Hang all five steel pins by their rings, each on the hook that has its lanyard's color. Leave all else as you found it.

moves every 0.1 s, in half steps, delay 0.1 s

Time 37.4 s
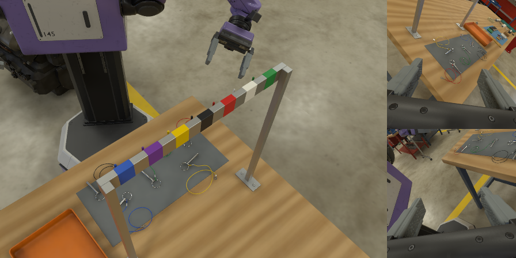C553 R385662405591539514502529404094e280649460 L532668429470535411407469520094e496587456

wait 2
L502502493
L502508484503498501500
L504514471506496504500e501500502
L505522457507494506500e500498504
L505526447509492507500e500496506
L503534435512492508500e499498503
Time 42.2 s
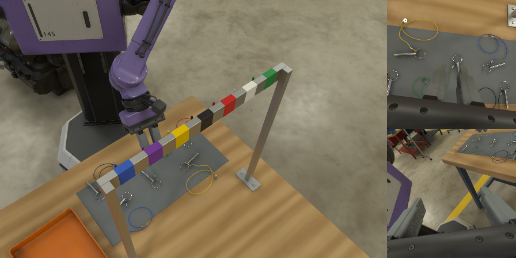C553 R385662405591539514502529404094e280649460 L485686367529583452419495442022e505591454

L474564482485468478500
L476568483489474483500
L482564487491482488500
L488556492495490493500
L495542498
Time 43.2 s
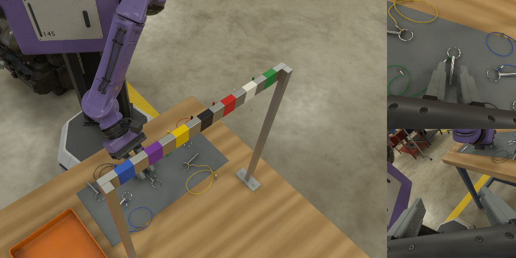C553 R385662405591539514502529404094e280649460 L479703363551572453432500426022e482599434

hold
hold
hold
hold
hold
hold
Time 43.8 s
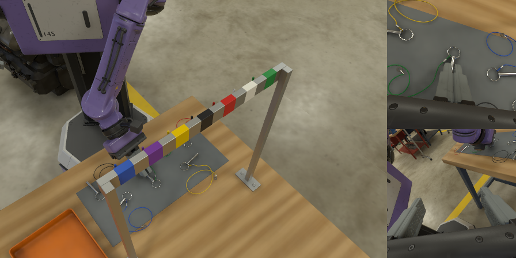C553 R385662405591539514502529404094e280649460 L479703363551572453432499426004e482599434

L502478499
L502446499e506470532
L506406498499504498500
L508380503496508495500
L512364504493510494500
L517358504493512492500
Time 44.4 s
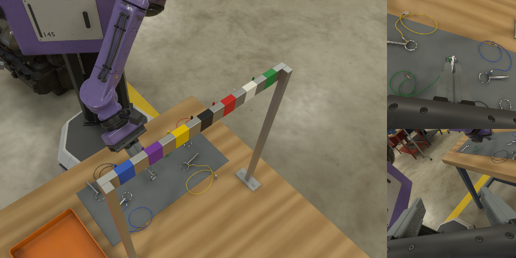C553 R385662405591539514502529404094e280649460 L480691363550572452431499428004e484593441

L520358503493512492500e526448591
R500500500 L524358501492514490500
L529358502490516491500
L533358502488516490500e547478585
L539360500488516490500e572494577
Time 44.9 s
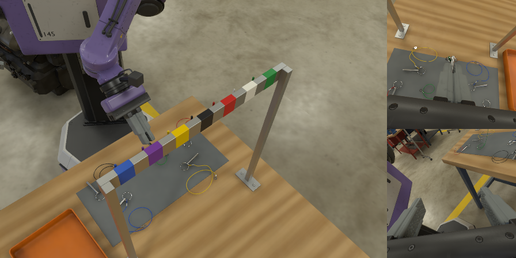C553 R385662405591539514502529404094e280649460 L484662364549566443424500435004e490583460

L543362501488516490500e587510565
L547364499488516492500e603530551
L551364498489514494500e607542538
L556366496489512494500e599550529
L559368492491512493500e580548519
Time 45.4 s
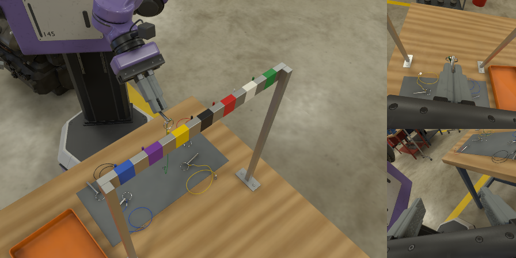C553 R385662405591539514502529404094e280649460 L492634364545558432417499444004e507585473

L560374488492510495500e564544505
L556382485494506496500e548540492
L549400483e533530481
L539422483e517522476
L525452486
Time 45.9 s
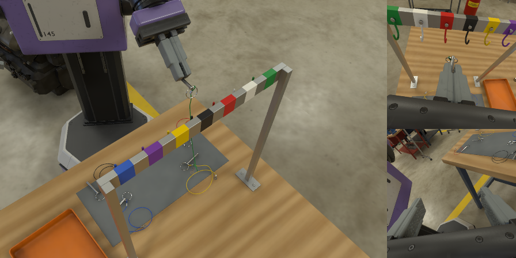C553 R385662405591539514502529404094e280649460 L504608362542553427414500450004e521594474

L512476491
hold
hold
hold
hold
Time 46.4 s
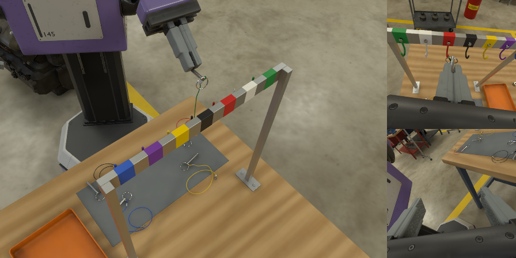C553 R385662405591539514502529404094e280649460 L507602360543553427414500450004e521595472

hold
hold
hold
hold
hold
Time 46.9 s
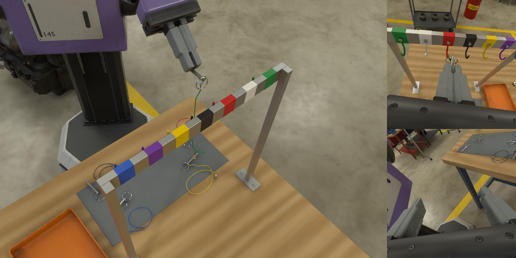C553 R385662405591539514502529404094e280649460 L507602360543553427414500450004e521595472

hold
hold
hold
hold
hold
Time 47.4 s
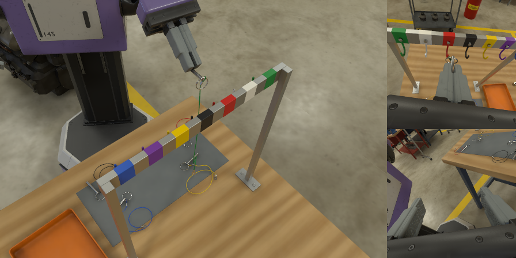C553 R385662405591539514502529404094e280649460 L507602360543553427414500450004e521595472

L516500513503500501500e515512505
L536502527505496502500e530524510
L561502541508494505500e542536514
L577504545512490508500e545542511
L585508536514488508500e540546504
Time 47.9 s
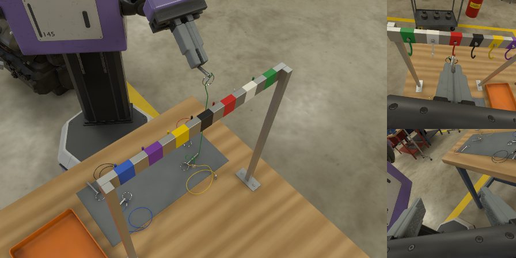C553 R385662405591539514502529404094e280649460 L511602363543555428414500449004e525598473

L582512524514490508500e535544495
L570516503510492505500e527540486
L554514490e519532482
L534512487e511520485
L516506492500498500500e505512492
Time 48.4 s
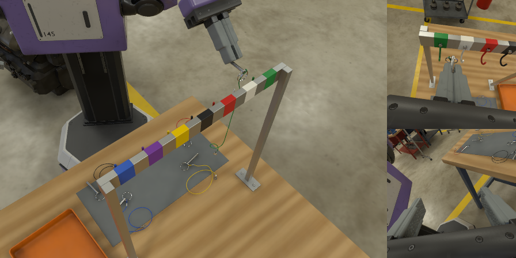C553 R385662405591539514502529404094e280649460 L526605367544562435417500444004e532607472

hold
hold
hold
L500500500
L504500499
